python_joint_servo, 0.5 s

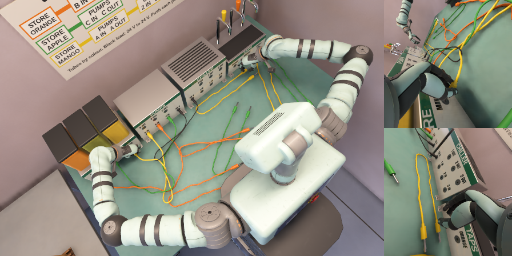R joints 40 89 -36 112 100 -53 8, 495 -334 94, 7 -7 -99, 78 63 1, 19, tips 13 24 104, 17 54 105, 4 55 105. L joints 66 72 -64 79 148 -76 -75, 539 302 50, 21 -4 -98, 19 98 0, 9, tips 14 -27 105, 18 -50 106, 4 -48 106. Torso joints 211. Base. Camera 46 238 1104, 36 -17 -92, -64 -76 -10
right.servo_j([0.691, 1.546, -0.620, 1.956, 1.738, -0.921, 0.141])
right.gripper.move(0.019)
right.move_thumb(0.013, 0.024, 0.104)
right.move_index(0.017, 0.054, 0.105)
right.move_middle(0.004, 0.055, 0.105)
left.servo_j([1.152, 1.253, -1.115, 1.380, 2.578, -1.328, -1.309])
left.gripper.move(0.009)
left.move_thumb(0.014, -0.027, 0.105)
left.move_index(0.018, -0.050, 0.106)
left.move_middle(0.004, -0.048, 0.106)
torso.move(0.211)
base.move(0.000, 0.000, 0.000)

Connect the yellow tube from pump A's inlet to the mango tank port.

right.servo_j([0.724, 1.474, -0.680, 1.961, 1.376, -1.018, 0.715])
right.gripper.move(0.020)
right.move_thumb(0.013, 0.023, 0.104)
right.move_index(0.018, 0.055, 0.105)
right.move_middle(0.003, 0.055, 0.105)
left.servo_j([1.153, 1.250, -1.115, 1.377, 2.578, -1.331, -1.310])
left.gripper.move(0.000)
left.move_thumb(0.009, -0.048, 0.097)
left.move_index(0.017, -0.035, 0.100)
left.move_middle(0.004, -0.041, 0.103)
